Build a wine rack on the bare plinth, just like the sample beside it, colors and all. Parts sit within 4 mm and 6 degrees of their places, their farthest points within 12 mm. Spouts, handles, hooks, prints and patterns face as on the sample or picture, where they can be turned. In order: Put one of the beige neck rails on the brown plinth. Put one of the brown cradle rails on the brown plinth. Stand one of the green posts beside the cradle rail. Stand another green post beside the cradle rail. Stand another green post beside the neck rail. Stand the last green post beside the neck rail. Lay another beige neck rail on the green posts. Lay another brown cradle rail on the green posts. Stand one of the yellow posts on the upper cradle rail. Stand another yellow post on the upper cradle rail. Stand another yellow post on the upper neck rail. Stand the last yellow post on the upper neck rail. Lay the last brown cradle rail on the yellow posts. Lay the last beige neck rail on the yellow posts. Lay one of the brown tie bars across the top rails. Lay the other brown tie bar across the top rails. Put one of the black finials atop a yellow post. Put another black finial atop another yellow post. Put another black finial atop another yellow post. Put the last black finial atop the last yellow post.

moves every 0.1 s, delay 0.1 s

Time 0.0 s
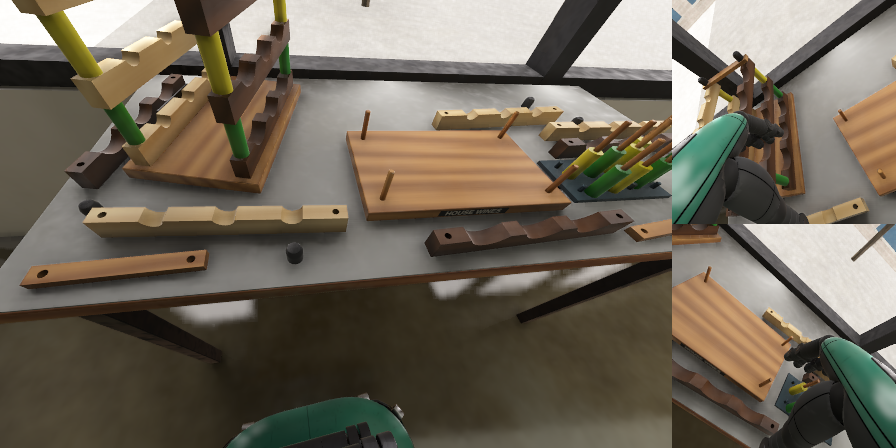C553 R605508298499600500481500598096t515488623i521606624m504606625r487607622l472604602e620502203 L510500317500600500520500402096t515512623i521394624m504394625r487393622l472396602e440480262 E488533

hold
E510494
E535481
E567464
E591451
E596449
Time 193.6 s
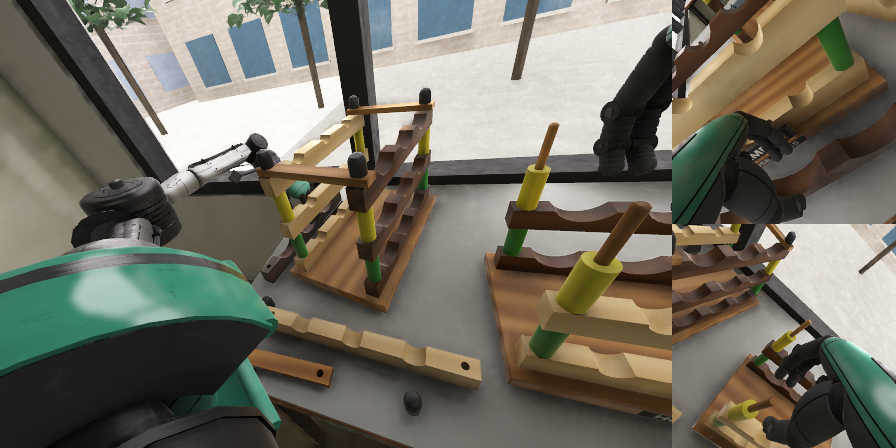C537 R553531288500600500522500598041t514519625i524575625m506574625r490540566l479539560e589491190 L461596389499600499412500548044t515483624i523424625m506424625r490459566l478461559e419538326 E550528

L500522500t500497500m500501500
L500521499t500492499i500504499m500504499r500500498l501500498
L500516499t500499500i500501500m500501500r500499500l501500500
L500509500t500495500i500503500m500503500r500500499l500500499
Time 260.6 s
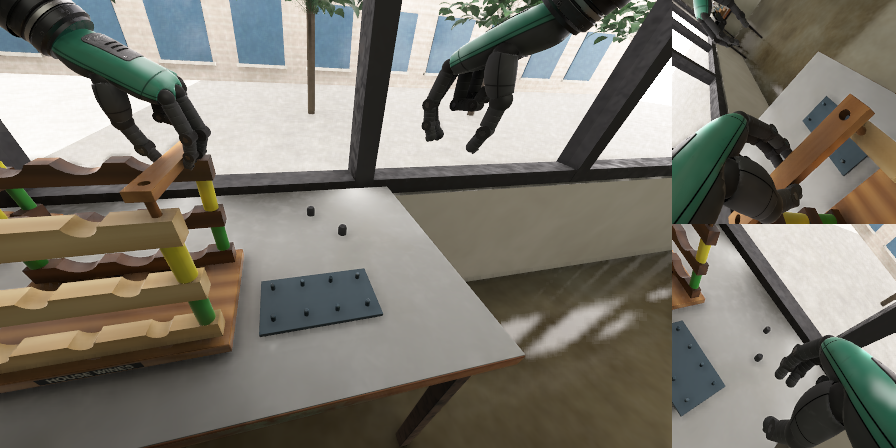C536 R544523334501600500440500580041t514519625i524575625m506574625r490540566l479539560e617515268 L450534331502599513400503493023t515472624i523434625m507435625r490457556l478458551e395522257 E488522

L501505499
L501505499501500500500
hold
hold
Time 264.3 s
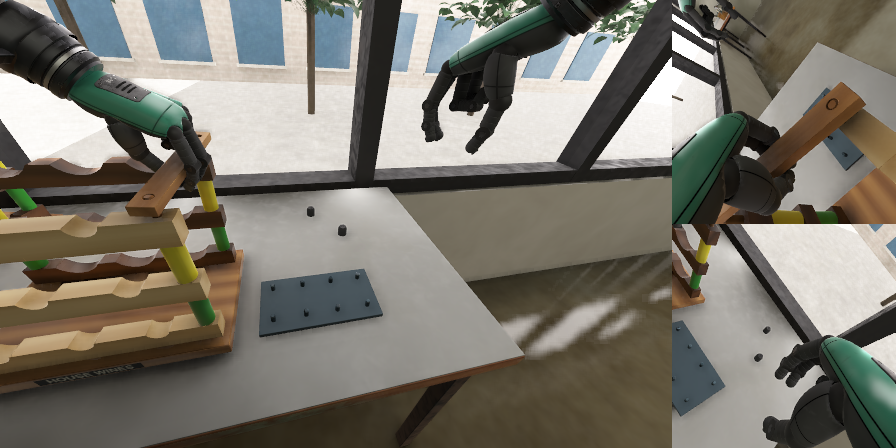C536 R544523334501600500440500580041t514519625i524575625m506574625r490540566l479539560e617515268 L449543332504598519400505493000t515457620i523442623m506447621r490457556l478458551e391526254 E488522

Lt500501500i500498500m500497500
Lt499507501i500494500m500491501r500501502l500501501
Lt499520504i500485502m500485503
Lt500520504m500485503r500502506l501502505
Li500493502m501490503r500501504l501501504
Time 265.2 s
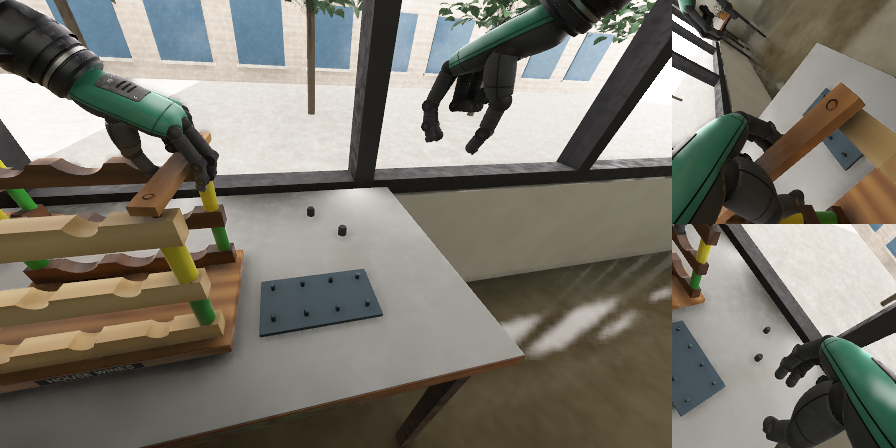C536 R544523334501600500440500580041t514519625i524575625m506574625r490540566l479539560e617515269 L449542332504598519400505493039t515480625i523426626m506426625r490459563l479462557e391526254 E488522

Lr500500502l500500502
Lr500500502
L500499500i500500499r500500502
L501494500
L501487500
L501475500
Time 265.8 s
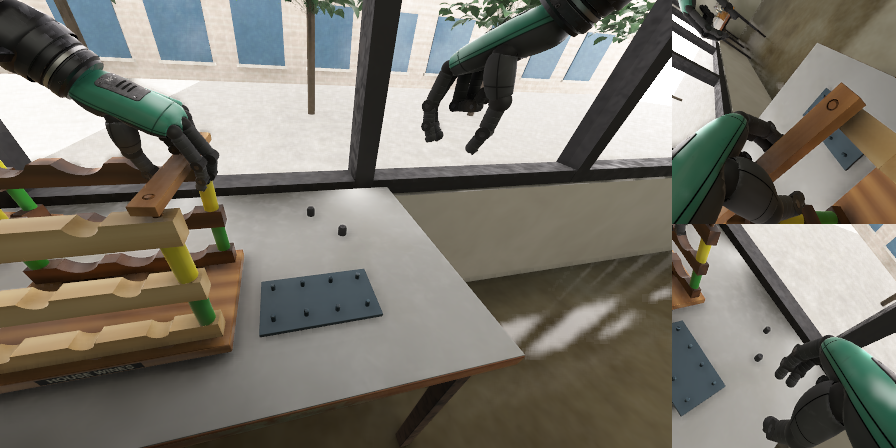C536 R544523334501600500440500580041t514519625i524575625m506574625r490540566l479539560e617515269 L450542332504598519400505493039t515480624i523427625m506426625r490459565l478462559e392526254 E488522

L502467500499499500500
L509473502494496501500
L515486505489492502500
L517497507487491502500
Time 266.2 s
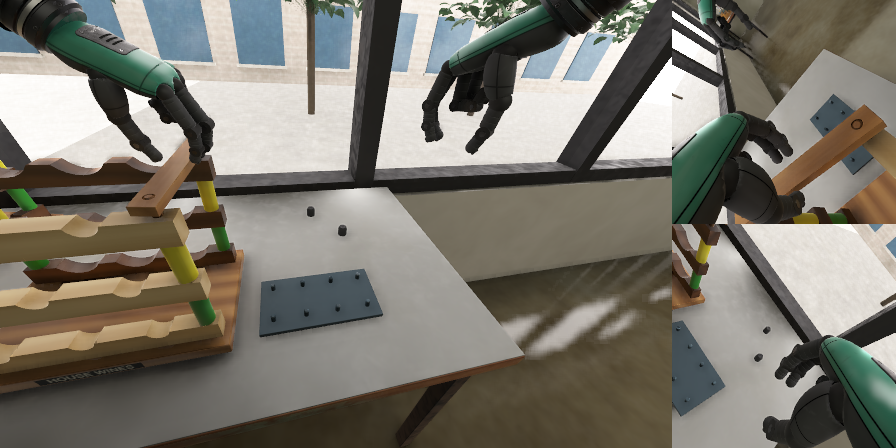C536 R544523334501600500440500580041t514519625i524575625m506574625r490540566l479539560e617515269 L451531332503599516401505491039t515480624i523426625m506426625r490459566l478462559e396521257 E488522

L514502506488492502500
L509508504492495501500e509495507
L503513502
L500516501
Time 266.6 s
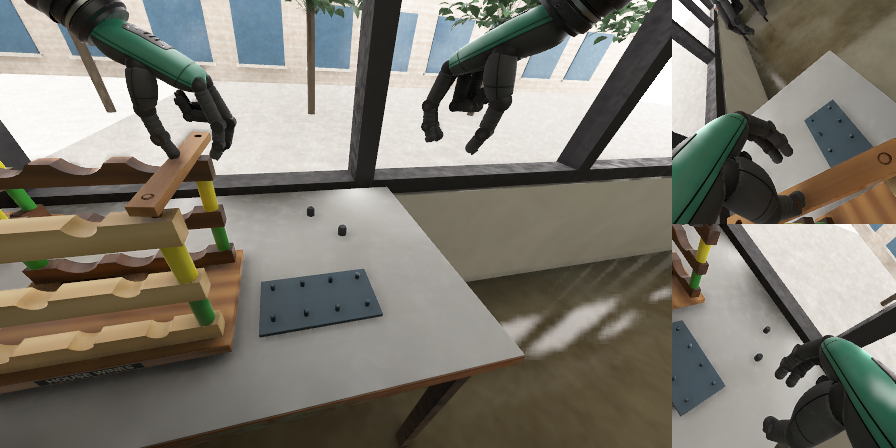C536 R544523334501600500440500580041t514519625i524575625m506574625r490540566l479539560e617515268 L457531334499600500402499480040t515481624i523426625m506426625r490459566l478462559e402517263 E488522

L499520501499500499500
L498524503t502499501
L498526504
Lt504498502
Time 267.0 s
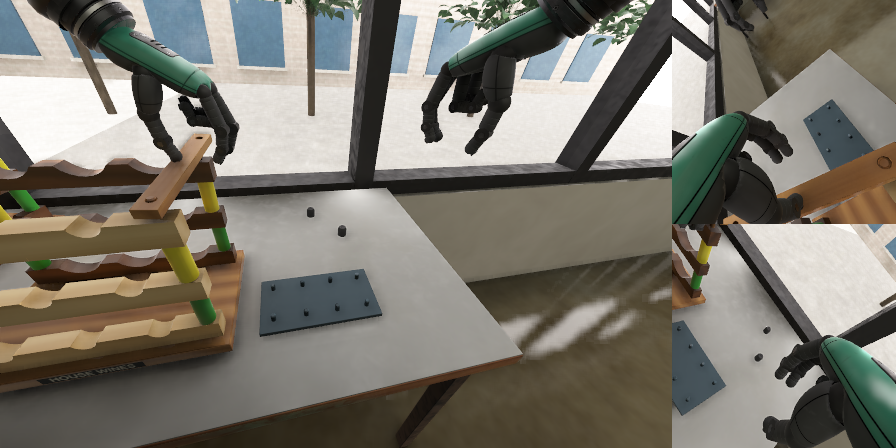C536 R544523334500600501440500580041t514519625i524575625m506574625r490540566l479539560e617515270 L457532334498600500402498479041t513482623i523426625m506426625r490459566l478462559e402518264 E488522

hold
Lt505498502
hold
L497523505t506497501
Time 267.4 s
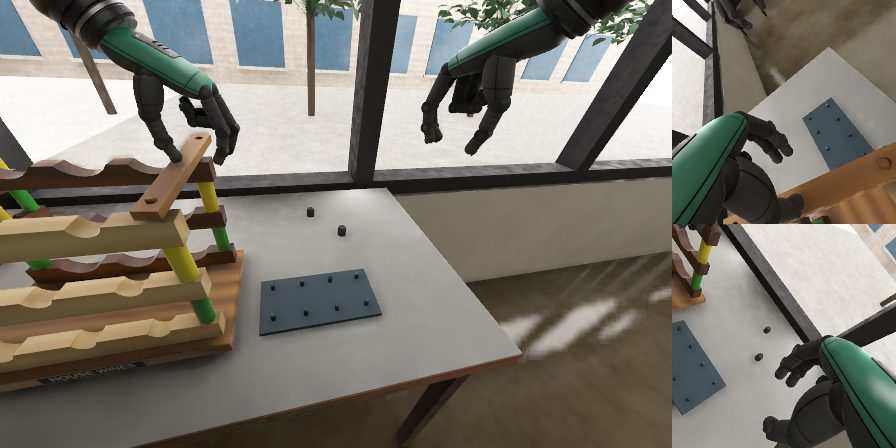C536 R544523334500600501440500580041t514519625i524575625m506574625r490540566l479539560e617515270 L457532334497600500402497479041t513482624i523426625m506426625r490459566l478462559e402517264 E488522

L499512502499500498500
L501501500500500499500
L501495501501500499500t506497501
L500491504
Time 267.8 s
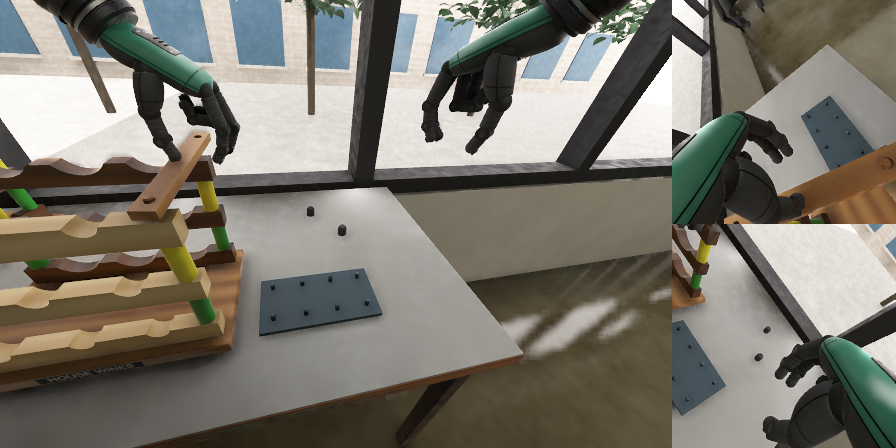C536 R544523334501600500440500580041t514519625i524575625m506574625r490540566l479539560e617515268 L457531333495600499402495479040t516481625i523426625m506426625r490459566l478462559e403516263 E488522

L496490516501500497500t499500500
L494495529500501497500t497501499
L493501536t496502499
L494505534500501498500
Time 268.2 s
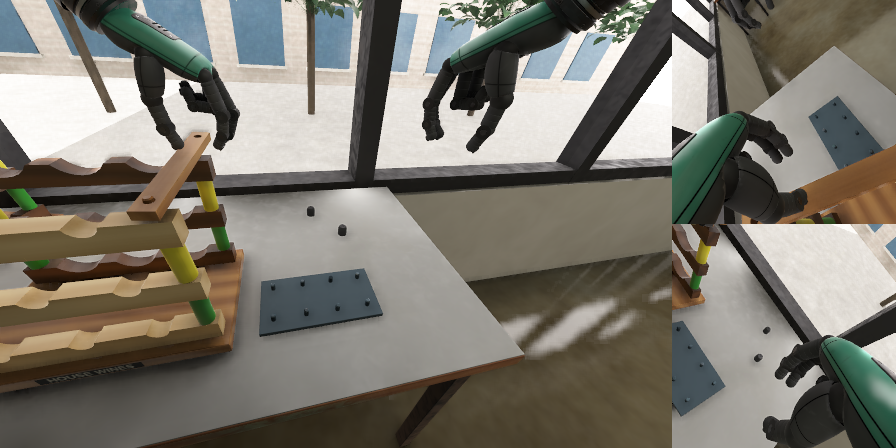C536 R544522334501600501440500580041t514519625i524575625m506574625r490540566l479539560e617515269 L456529339498600500402498479038t517479625i523426625m506426625r490459566l478462559e408515267 E488522

L496510521e516499509
L497514508500500499500
L497517502
L497521504
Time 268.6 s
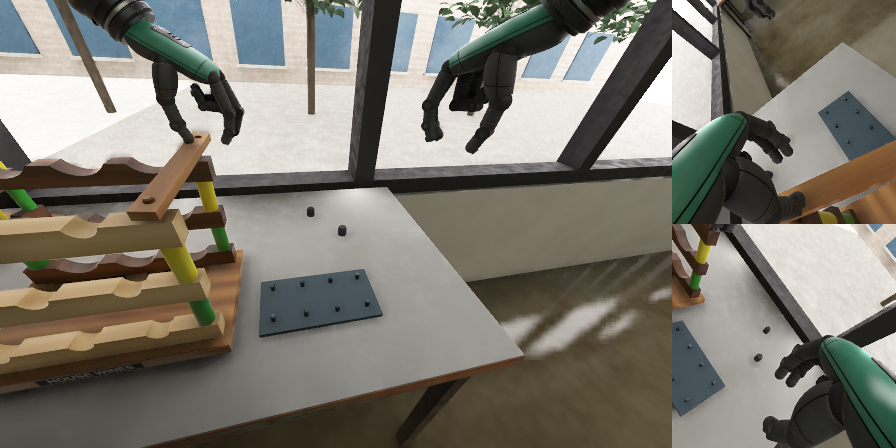C536 R544523334500600501440500580041t514519625i524575625m506574625r490540566l479539560e617515269 L455531348500600500402500480040t514481624i523426625m506426625r490459566l478462559e416515272 E488522

L497524506t502501501
L497527507t502501502
hold
Lt503502503
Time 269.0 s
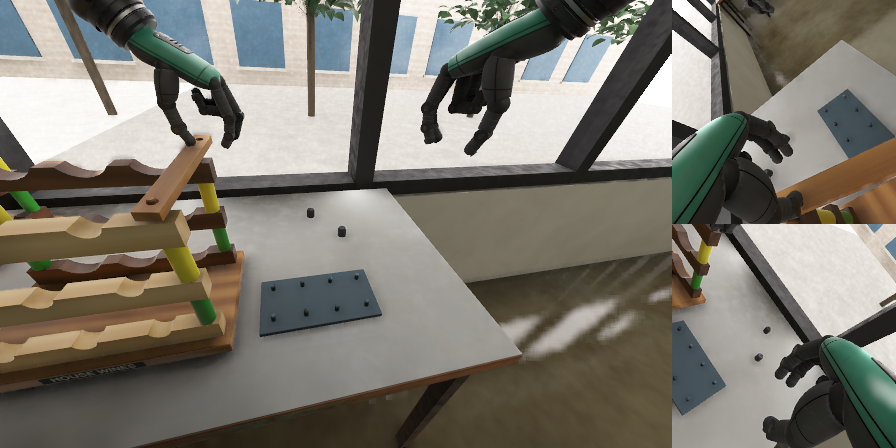C536 R544523334500600501440500580041t514519625i524575625m506574625r490540566l479539560e617515270 L454532349498600501402498480038t514479623i523426625m506426625r490459566l478462559e416515273 E488522

L496527507498500497500
hold
R498502505 L498503505499500500500t504504503i500499501m500499500
Lt504505503
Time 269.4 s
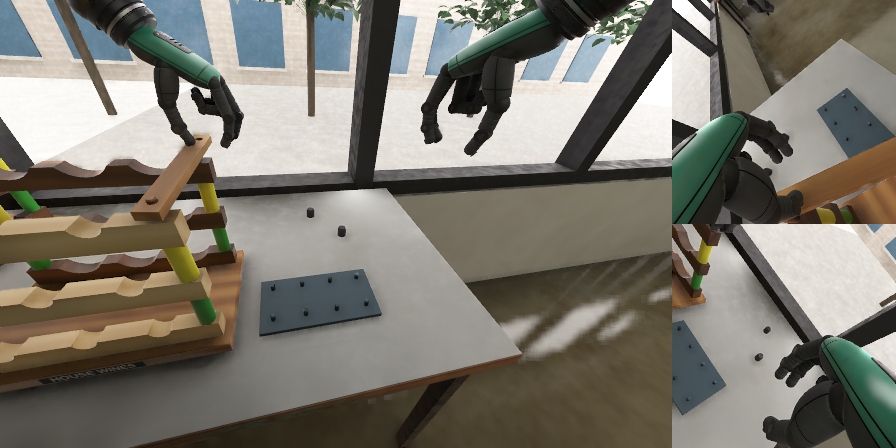C536 R544523334500600501440500580041t514519625i524575625m506574625r490540566l479539560e617515270 L454531349497600500402497479038t514479624i523426625m506426625r490459566l478462559e417515274 E488522

Lt503506502i500499500
Lt500503500
R499499499 Lt499503499
Lt499503499
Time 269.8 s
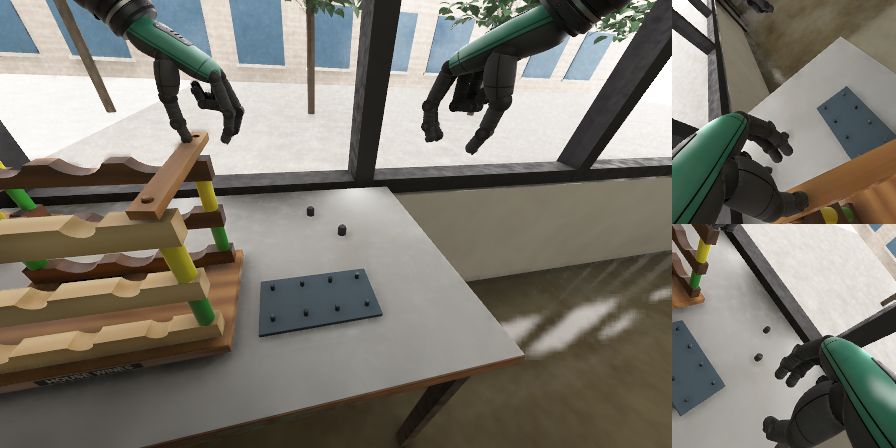C536 R544523334500600500440500580041t514519625i524575625m506574625r490540566l479539560e617515269 L454530349496600500402496480041t517481626i523425625m506425625r490459566l478462559e418514272 E488522

hold
Lt499503499
L497503500
L496501500
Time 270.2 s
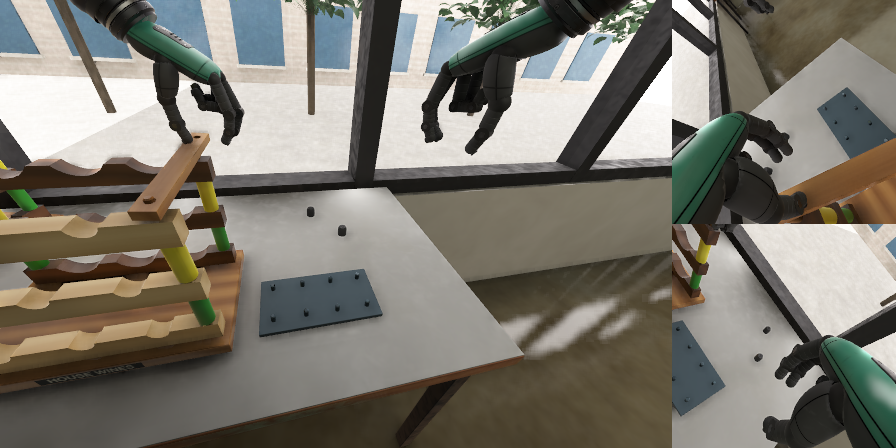C536 R544523334500600500440500580041t514519625i524575625m506574625r490540566l479539560e617515269 L454531349497600500402497480042t516481625i523425625m506425625r490459566l478462559e417514272 E488522

Lt498503500
hold
L499501499
hold
